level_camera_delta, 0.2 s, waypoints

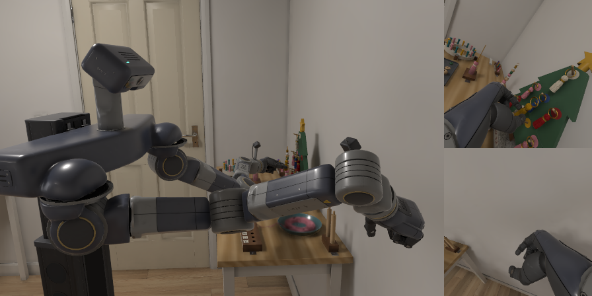R 315 331 619, 0 82 57, 100 -1 2, 14, tips 15 26 124, 15 67 126, 7 43 75, -10 41 66, -22 39 59. L 280 467 1528, 96 27 3, 3 0 -100, 3, tips 15 -35 124, 16 -60 125, 7 -45 63, -10 -43 55, -22 -42 51. Base. Camera 664, -1 24 97, 100 2 0

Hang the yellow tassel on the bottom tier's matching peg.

R500500500500499502501t500500500i499500500m500500500r500500500l500500500 L520503501501499491498t501491497i501509497m500501500r500500500l501501501 B500500500
